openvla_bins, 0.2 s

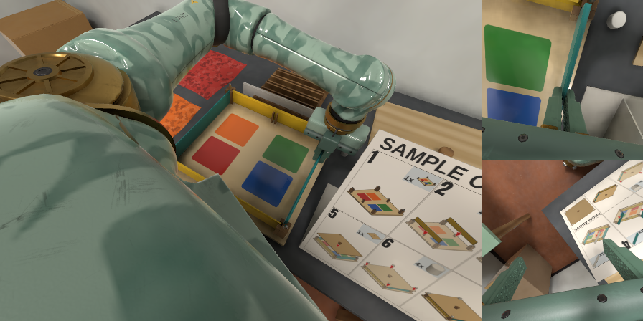R 498 199 77, 0 53 85, -57 -69 43, 110. L 194 -10 508, 0 54 84, 84 45 -28, 5. Base. Head 55 58. Camera 507, 0 -53 -85

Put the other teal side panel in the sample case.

128 128 128 128 128 128 255 129 132 134 128 128 128 0 128 128 128 128 128
